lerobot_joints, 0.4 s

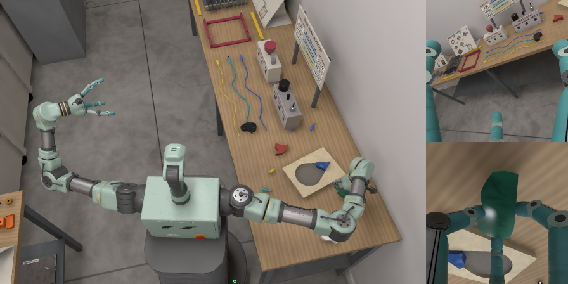R joints 86 109 -92 88 -121 102 8, 202 -701 73, 0 -1 -100, -50 87 -1, 46, tips 0 -25 146, 29 16 146, -30 17 146. L joints 50 72 1 98 -81 93 -149, 447 362 435, 51 -82 -25, -86 -51 -7, 142, tips 0 82 147, 71 -41 147, -71 -41 147. Torso joints 386. Base. Camera -457 -197 1575, 52 7 -85, 5 -100 -5
{"right_j1.pos": 86.4, "right_j2.pos": 108.7, "right_j3.pos": -91.9, "right_j4.pos": 88.0, "right_j5.pos": -120.8, "right_j6.pos": 101.9, "right_j7.pos": 8.0, "right_grip.pos": 32, "right_thumb_x.pos": 0.0, "right_thumb_y.pos": -25.1, "right_thumb_z.pos": 145.9, "right_index_x.pos": 29.1, "right_index_y.pos": 15.9, "right_index_z.pos": 146.0, "right_middle_x.pos": -30.1, "right_middle_y.pos": 17.3, "right_middle_z.pos": 146.2, "left_j1.pos": 49.7, "left_j2.pos": 71.8, "left_j3.pos": 0.5, "left_j4.pos": 97.7, "left_j5.pos": -80.8, "left_j6.pos": 92.8, "left_j7.pos": -148.9, "left_grip.pos": 100, "left_thumb_x.pos": 0.0, "left_thumb_y.pos": 82.0, "left_thumb_z.pos": 146.6, "left_index_x.pos": 71.1, "left_index_y.pos": -41.0, "left_index_z.pos": 146.5, "left_middle_x.pos": -71.1, "left_middle_y.pos": -41.1, "left_middle_z.pos": 146.5, "t1.pos": 386.0, "forward.pos": 0.0, "left.pos": 0.0, "turn_left.pos": 0.0}

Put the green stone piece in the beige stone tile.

{"right_j1.pos": 82.8, "right_j2.pos": 105.4, "right_j3.pos": -89.1, "right_j4.pos": 97.8, "right_j5.pos": -120.4, "right_j6.pos": 100.5, "right_j7.pos": -18.1, "right_grip.pos": 22, "right_thumb_x.pos": 0.0, "right_thumb_y.pos": -16.4, "right_thumb_z.pos": 142.6, "right_index_x.pos": 18.8, "right_index_y.pos": 8.4, "right_index_z.pos": 142.0, "right_middle_x.pos": -20.6, "right_middle_y.pos": 10.7, "right_middle_z.pos": 143.2, "left_j1.pos": 49.2, "left_j2.pos": 71.8, "left_j3.pos": 0.9, "left_j4.pos": 97.8, "left_j5.pos": -80.7, "left_j6.pos": 92.7, "left_j7.pos": -149.0, "left_grip.pos": 100, "left_thumb_x.pos": 0.0, "left_thumb_y.pos": 82.0, "left_thumb_z.pos": 146.6, "left_index_x.pos": 71.1, "left_index_y.pos": -41.0, "left_index_z.pos": 146.5, "left_middle_x.pos": -71.1, "left_middle_y.pos": -41.1, "left_middle_z.pos": 146.5, "t1.pos": 387.1, "forward.pos": -0.1, "left.pos": 0.0, "turn_left.pos": 0.0}
